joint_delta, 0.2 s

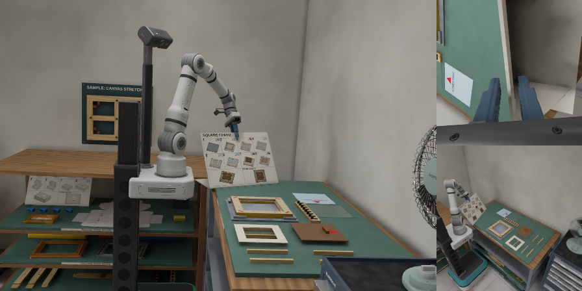R joints -48 14 111 -27 72 40, 404 238 262, 17 -46 -87, -30 82 -49, 20. Torso joints 525. Base. Camera 60 -1975 567, 11 98 -16, 99 -10 5

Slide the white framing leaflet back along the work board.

R500500500500500500480
